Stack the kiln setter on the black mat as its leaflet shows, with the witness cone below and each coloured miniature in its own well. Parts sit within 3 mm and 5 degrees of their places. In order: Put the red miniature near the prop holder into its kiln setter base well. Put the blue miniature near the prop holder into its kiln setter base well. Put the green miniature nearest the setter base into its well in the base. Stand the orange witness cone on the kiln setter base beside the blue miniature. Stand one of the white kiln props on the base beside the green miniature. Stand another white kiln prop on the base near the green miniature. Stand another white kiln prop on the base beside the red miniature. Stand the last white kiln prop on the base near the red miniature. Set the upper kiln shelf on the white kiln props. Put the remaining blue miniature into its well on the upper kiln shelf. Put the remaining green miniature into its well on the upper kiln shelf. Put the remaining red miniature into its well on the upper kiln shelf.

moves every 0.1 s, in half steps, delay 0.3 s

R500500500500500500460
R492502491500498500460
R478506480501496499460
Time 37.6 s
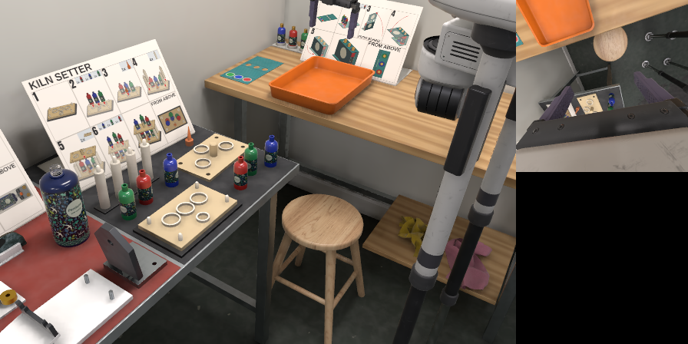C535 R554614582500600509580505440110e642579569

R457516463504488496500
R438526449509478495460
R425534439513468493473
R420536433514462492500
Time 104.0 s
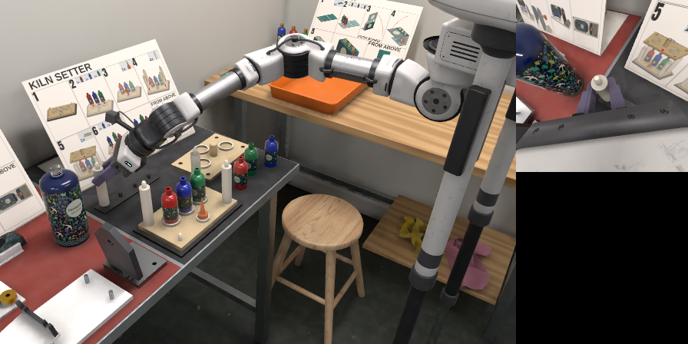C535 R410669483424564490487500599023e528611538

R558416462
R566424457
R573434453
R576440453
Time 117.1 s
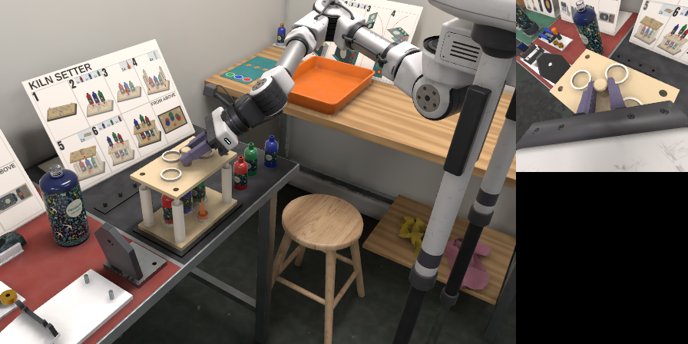C535 R464651475421560486483500599022e549599562

R501508499
R501508499
R501508501
R501508501
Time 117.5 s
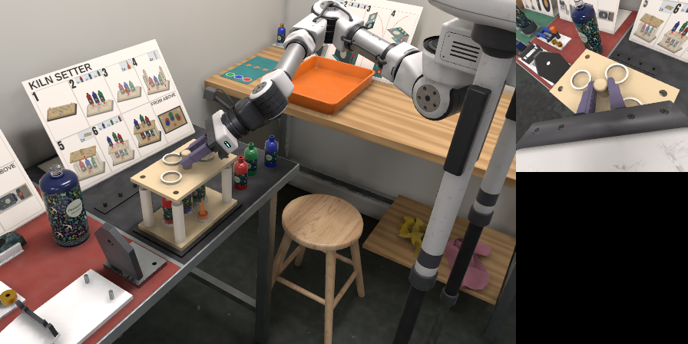C535 R464654474421560487483500599022e548601562

R501508501
R501508499
R501508499
R500506500
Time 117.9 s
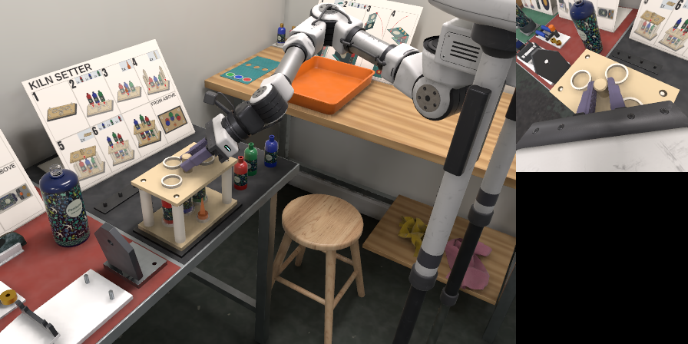C535 R464656474421560487483500599022e548602562

R500502500
R500500500500500500500
hold
hold
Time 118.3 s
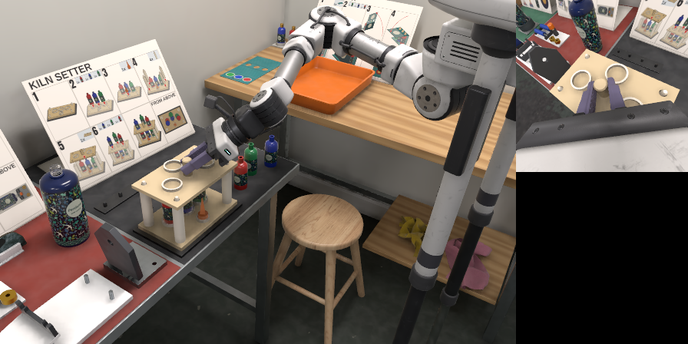C535 R464658474421560487483499599022e548604562

R500502500500500500534
hold
hold
hold
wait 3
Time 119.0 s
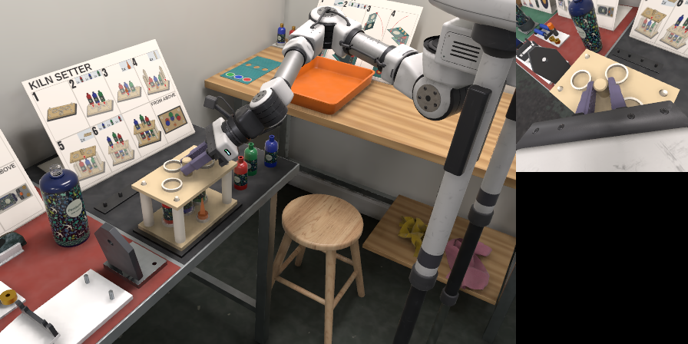C535 R464658474421560487483499599038e548604562

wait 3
R511482503e508482503
R525466509501504499500e514466503
R547460527500518497500e521462508
R562468548500532494500e525466512
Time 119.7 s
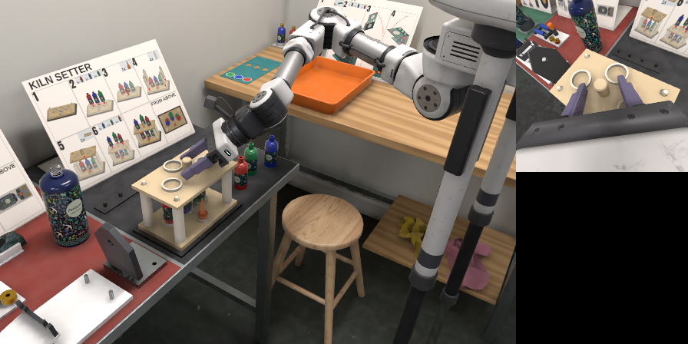C535 R464658474421560487483499599056e548604562

R572480567500544494500e525470512
R576494577499552493500e521480510
R574504581499556493500e514486506
R573510580499558490500e507490502
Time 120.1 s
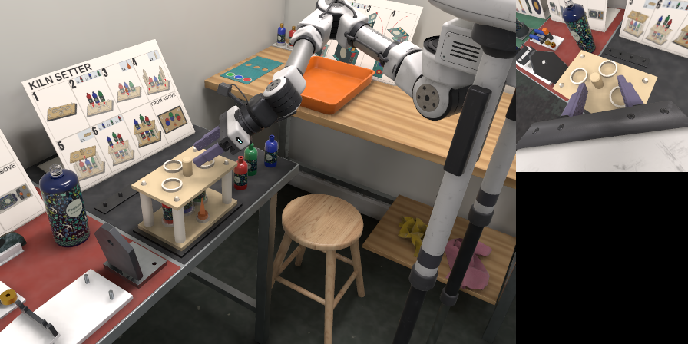C535 R475650481421562499499499600056e553595565

R570514577497560491500e503496503
R569516575497560491500e503504506
R567518574496558493500e508502509
R569520575496558493500e515480505
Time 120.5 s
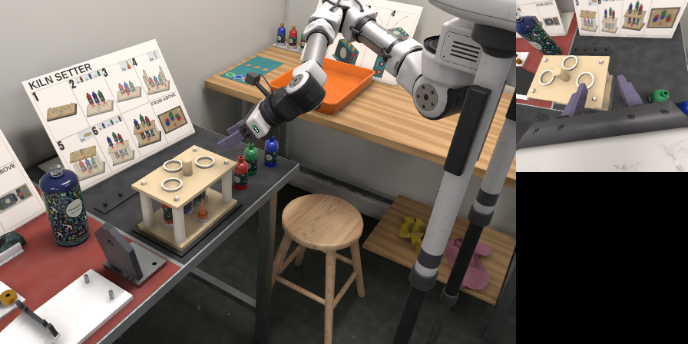C535 R488651496429565525533500595056e556594566

R571524578495558494500e525478509
R570530580495556494500e532474511
R562540577492552494500e536480515
R550546571493544496500
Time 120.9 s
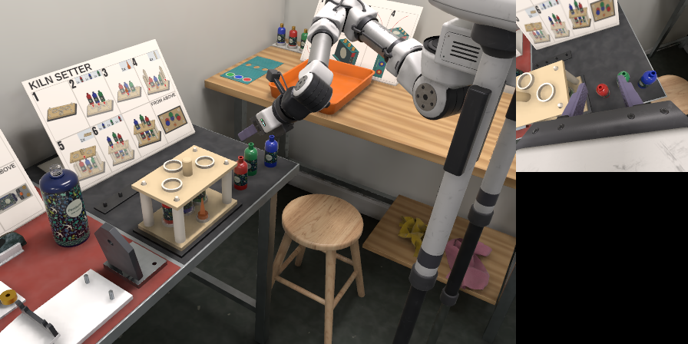C535 R504655514450570552572500570056e560591568

R531544550497528497500
R512538530499514499500
R501524513499506499500
R500512506
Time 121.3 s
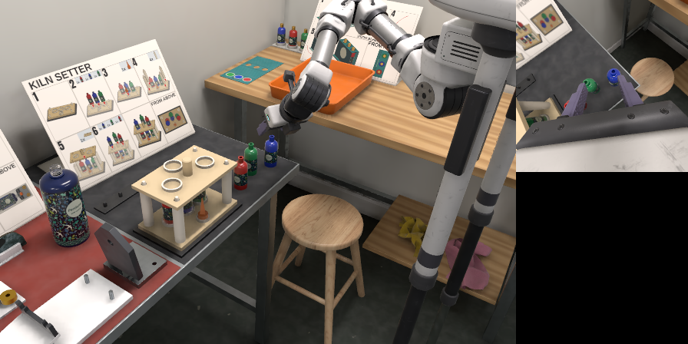C535 R517663529472574562591500541056e567591572

hold
hold
hold
R500516506
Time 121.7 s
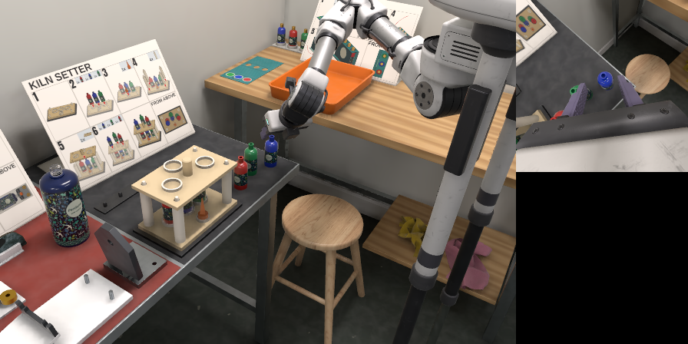C535 R517667532475574562593500538056e567593573

R501532513
R498544518501500499500
R494548520
R491548520
R492546518
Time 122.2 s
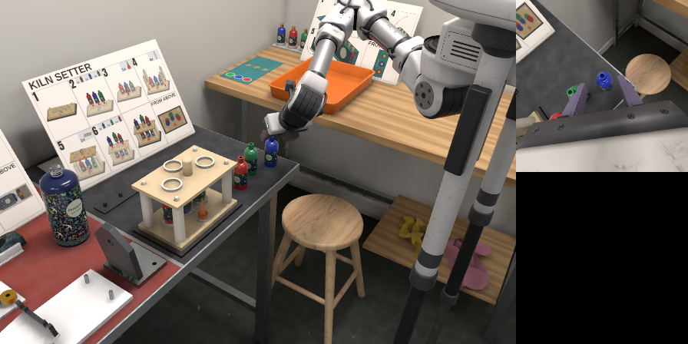C535 R517671534475574562593500538056e567596573

R494538517
R497528511
R498514507
hold
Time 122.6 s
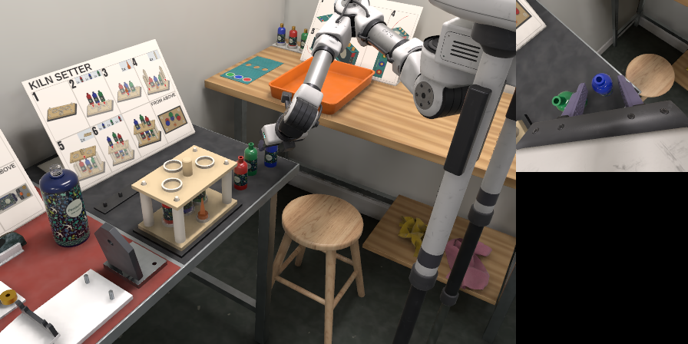C535 R516681538475574563593499538056e566601574

hold
hold
R500500500500500500460
R500500500500500500460
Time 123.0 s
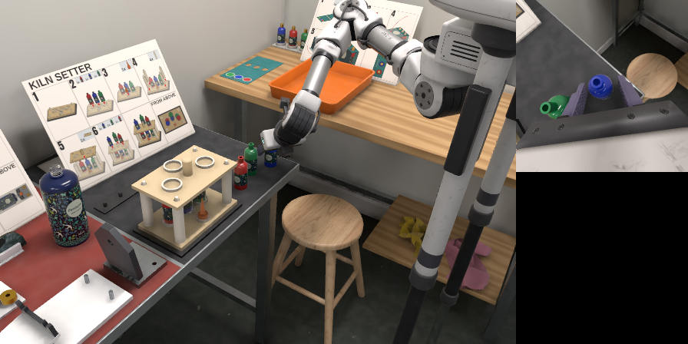C535 R515684539475574563593499538056e567602575

R500500500500500500460
hold
hold
R500500500500500500460
R500500500500500500465
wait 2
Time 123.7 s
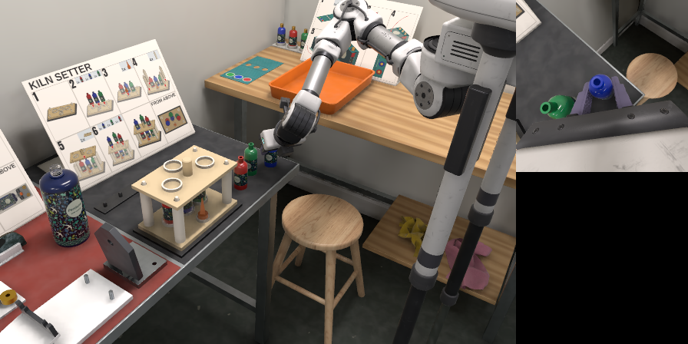C535 R515684539475574562593499538035e567602575

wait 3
R500480500
R499456499500498500500
R493428493500490500500
R486412485500484500500e527434494
R477402472500480500500e520434489
R467404459500478500500e507446485
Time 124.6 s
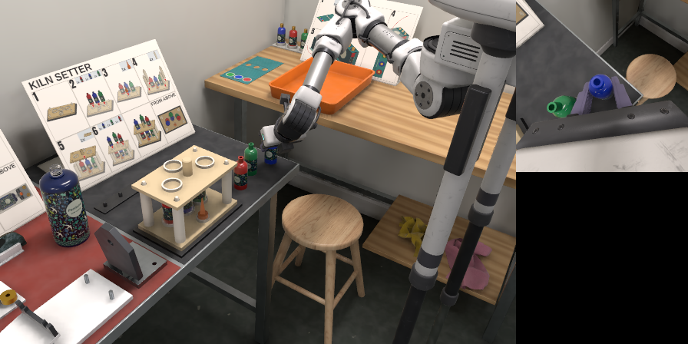C535 R515678539475574562592499539035e569596575

R456414448500476500500e492456480
R448424436500474500500
R441434426499472501500e461492476
R438444423499470501500e451518480
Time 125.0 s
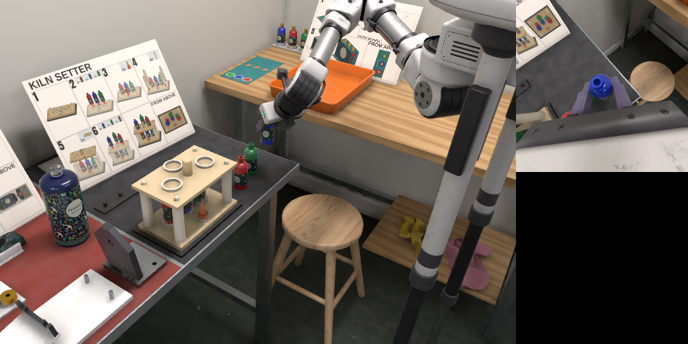C535 R511661533467574558586499550035e572586573

R436454420500468500500e446516474
R434462416501468501500
R432468410500468503500
R430472409499468501500
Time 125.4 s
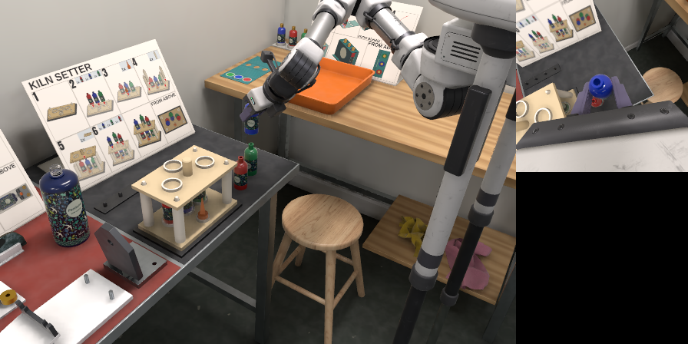C535 R499646518456575550574499567035e565584568

R430476412500470500500
R432480410500470500500
R430484409499470501500e442526453
R430490409499472501500e439542453
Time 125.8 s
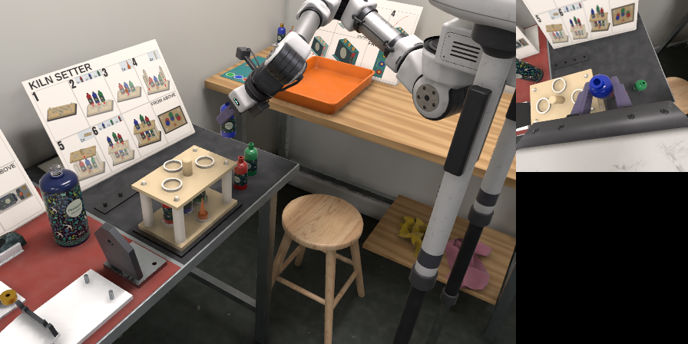C535 R482639497444575537555499584035e550584557

R432500410500474500500e441540446
R434512413501476501500
R445530425501480501500
R459546442499484501500
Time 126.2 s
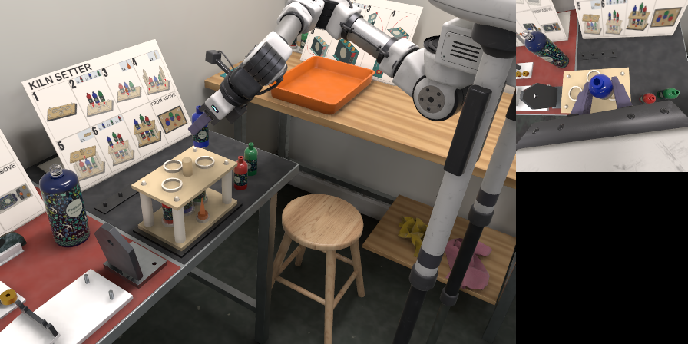C535 R470636481439575526539500592035e540588549

R475550468499490501500
R490542490500494500500
R499526499
R501512501
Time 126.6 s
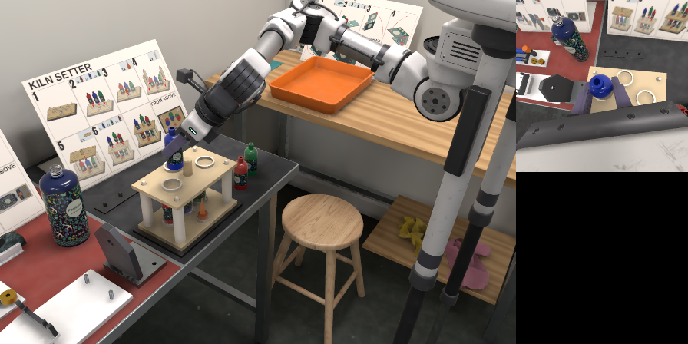C535 R457642464435574516524499597035e530595538

R500506500
R500502500
hold
hold
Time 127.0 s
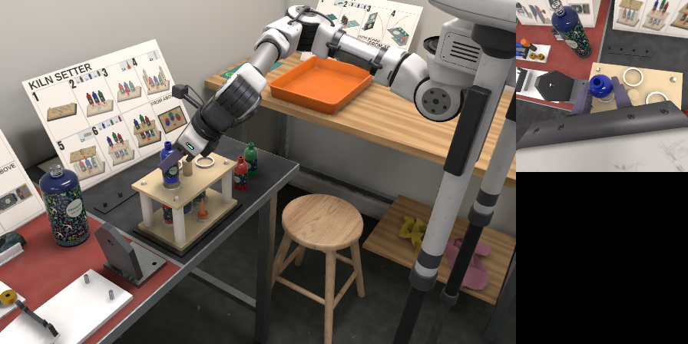C535 R457647463435574515522499598035e530597538

R500502500
R501506499
R501510499
R501510499
R501508499
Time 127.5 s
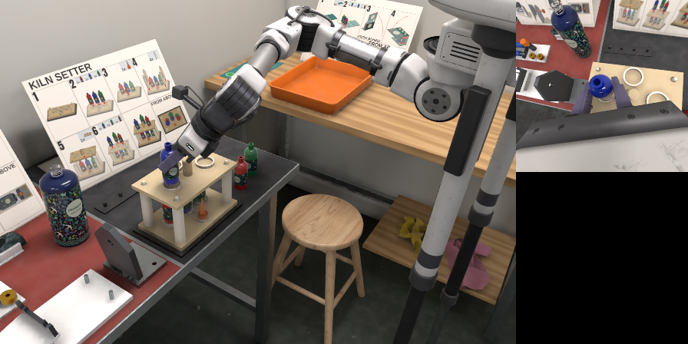C535 R457647463435574515522499598035e530597538

R500508500
R500508500
R500508500
R500506500
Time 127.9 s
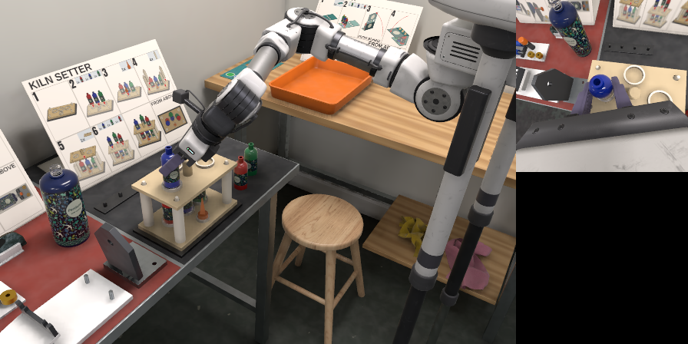C535 R457649463435574515522499598035e529598538

hold
R500502500
hold
hold
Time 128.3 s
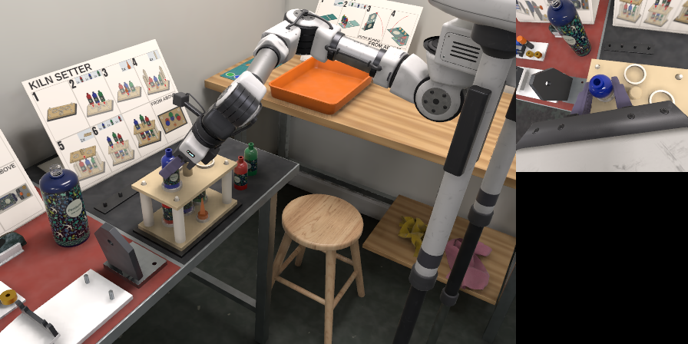C535 R457650463435574515522499598035e529599538

R500502500500500500521
hold
hold
hold
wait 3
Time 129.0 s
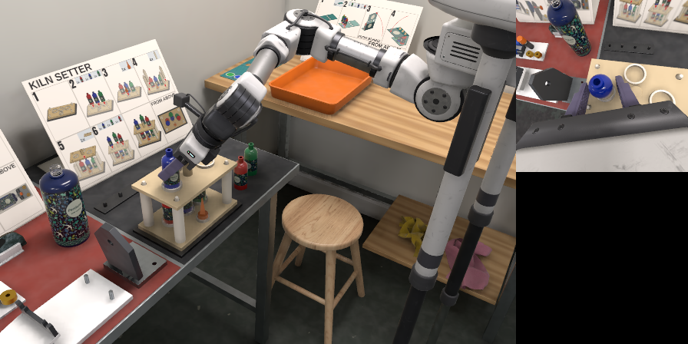C535 R457651463435574515522499598056e529599538

hold
R507482499
R520460498500498500500
R537438504499494501500
R551430516500490503500
R563438540500486503500
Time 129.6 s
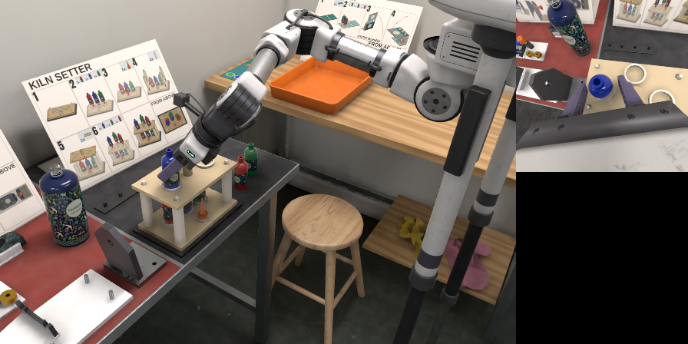C535 R457650463435574515522499598056e529599538

R570458560500484503500
R573480577501482504500
R570498583501480504500
R566512587500480506500
